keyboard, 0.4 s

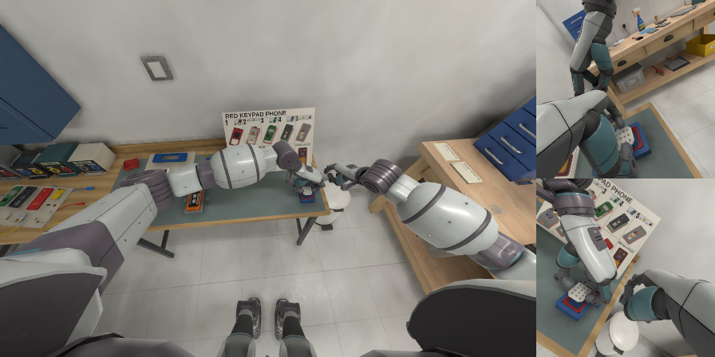R 295 662 411, 0 100 -1, -15 1 99, 0, tips 44 96 117, 40 136 149, 7 50 80. L 178 711 409, 1 100 -10, -99 0 -15, 19, tips 24 -31 133, 25 -85 135, 8 -55 85. Base. Head 2 56. Camera 758, 0 83 56, 100 0 0

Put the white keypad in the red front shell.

L> d1 f11 x3
